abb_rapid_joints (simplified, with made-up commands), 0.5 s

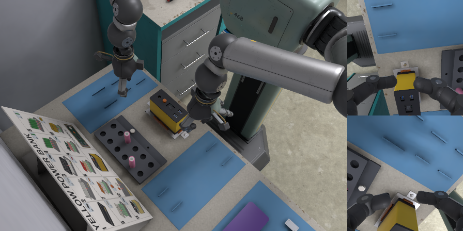R joints 123 35 -125 115 -66 18 -52, 485 -193 105, 0 0 -100, -80 -60 0, 33, tips 0 -28 128, 23 103 129, 0 22 131, -23 99 132. L joints 120 25 -110 119 -70 21 -8, 436 83 141, 0 0 -100, 98 -20 0, 21, tips 0 20 129, 23 -103 129, 0 -18 131, -23 -102 129. Torso joints 705. Base. Camera 853 336 968, -40 -34 -85, -72 69 6
T_ROB_R: MoveAbsJ [123.0,35.3,-125.3,115.0,-65.6,17.7,-51.6], v10, fine, tool0;
T_ROB_R: g_MoveTo 32.6;
T_ROB_R: Set_thumb [0.0,-28.0,128.4];
T_ROB_R: Set_index [23.0,102.6,129.2];
T_ROB_R: Set_middle [0.0,22.3,130.6];
T_ROB_R: Set_ring [-23.0,99.2,132.2];
T_ROB_L: MoveAbsJ [120.2,24.7,-109.9,119.4,-70.5,20.5,-8.3], v10, fine, tool0;
T_ROB_L: g_MoveTo 21.0;
T_ROB_L: Set_thumb [0.0,20.3,129.1];
T_ROB_L: Set_index [23.0,-102.5,129.1];
T_ROB_L: Set_middle [0.0,-18.4,131.0];
T_ROB_L: Set_ring [-23.0,-101.9,129.4];
Set_torso [705.3];
Set_base [0.0,0.0,0.0];

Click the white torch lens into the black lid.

T_ROB_R: MoveAbsJ [118.5,27.0,-126.6,107.5,-61.1,17.3,-71.4], v150, fine, tool0;
T_ROB_R: g_MoveTo 25.3;
T_ROB_R: Set_thumb [0.0,-23.4,128.6];
T_ROB_R: Set_index [23.0,99.6,131.3];
T_ROB_R: Set_middle [0.0,18.4,129.5];
T_ROB_R: Set_ring [-23.0,101.2,130.5];
T_ROB_L: MoveAbsJ [126.3,35.2,-115.8,123.2,-71.0,22.1,-5.7], v200, fine, tool0;
T_ROB_L: g_MoveTo 21.3;
T_ROB_L: Set_thumb [0.0,20.2,129.1];
T_ROB_L: Set_index [23.0,-102.2,129.1];
T_ROB_L: Set_middle [0.0,-18.2,130.9];
T_ROB_L: Set_ring [-23.0,-101.7,129.7];
